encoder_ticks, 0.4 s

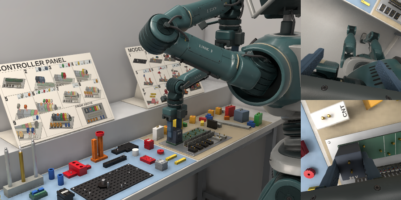R joints 80 19 -102 88 -100 75 -97, 458 -46 850, 1 -1 -100, -21 -98 0, 44. L joints 118 43 -56 140 -34 103 -70, 165 154 1196, 0 0 -100, 0 -100 0, 110. Torso joints 422. Base. Camera -240 1248 1416, 51 -81 -28, -84 -54 0
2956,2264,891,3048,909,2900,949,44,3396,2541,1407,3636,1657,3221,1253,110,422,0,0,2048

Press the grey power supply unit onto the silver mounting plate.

2959,2265,892,3050,911,2903,949,59,3395,2541,1407,3638,1656,3220,1253,110,422,0,0,2048
